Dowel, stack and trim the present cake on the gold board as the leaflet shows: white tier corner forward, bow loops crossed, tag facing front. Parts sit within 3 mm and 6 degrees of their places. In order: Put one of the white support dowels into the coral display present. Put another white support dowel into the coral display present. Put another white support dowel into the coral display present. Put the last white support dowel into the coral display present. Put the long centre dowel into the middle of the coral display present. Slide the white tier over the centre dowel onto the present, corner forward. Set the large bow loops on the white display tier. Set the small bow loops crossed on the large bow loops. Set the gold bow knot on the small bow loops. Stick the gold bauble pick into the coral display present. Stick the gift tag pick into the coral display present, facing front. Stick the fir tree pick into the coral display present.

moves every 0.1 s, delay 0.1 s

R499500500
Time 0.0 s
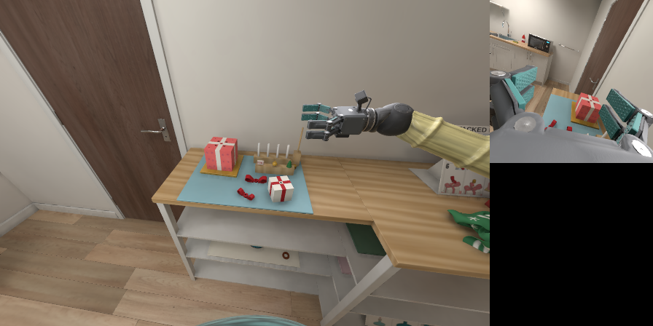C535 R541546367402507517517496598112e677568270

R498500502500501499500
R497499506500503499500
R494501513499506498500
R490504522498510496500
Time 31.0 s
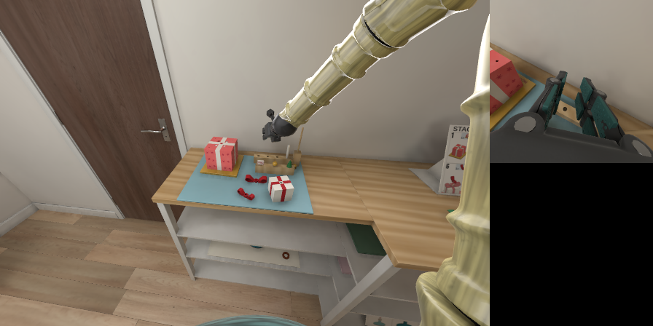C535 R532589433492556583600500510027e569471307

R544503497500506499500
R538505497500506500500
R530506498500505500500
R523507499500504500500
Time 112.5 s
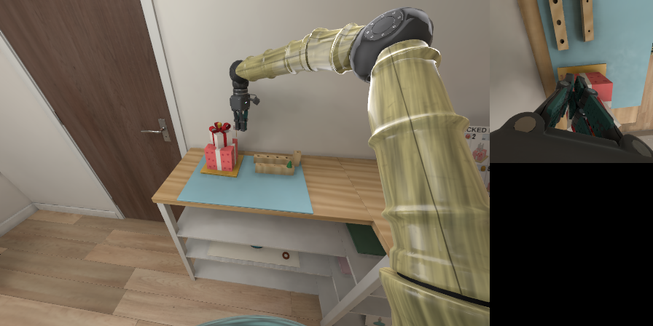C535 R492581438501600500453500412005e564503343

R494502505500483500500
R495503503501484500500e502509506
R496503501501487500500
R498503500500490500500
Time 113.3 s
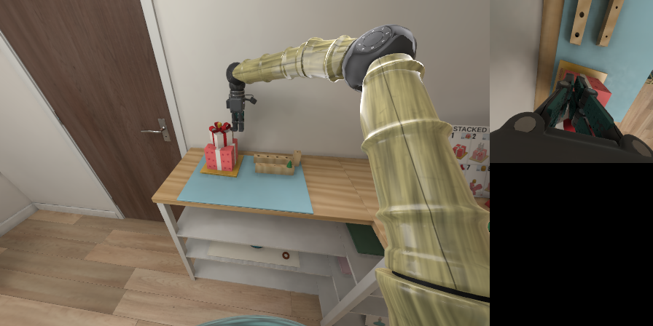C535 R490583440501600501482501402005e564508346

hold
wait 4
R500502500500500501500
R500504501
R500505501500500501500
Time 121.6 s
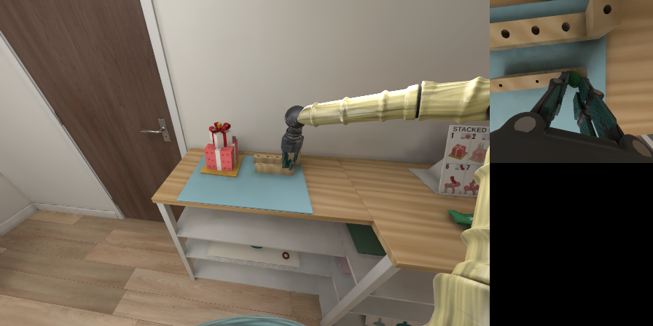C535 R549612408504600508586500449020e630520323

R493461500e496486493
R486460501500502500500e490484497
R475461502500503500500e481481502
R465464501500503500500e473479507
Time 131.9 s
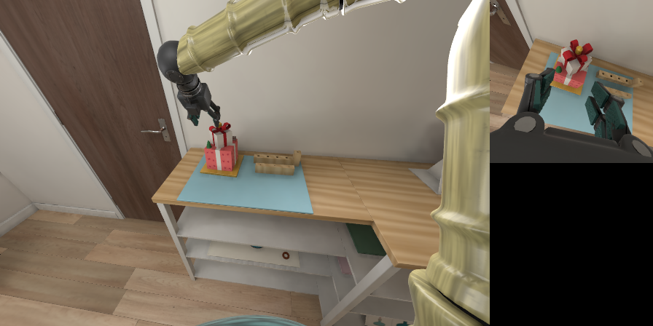C535 R463556396507579560599500488067e564474314

done
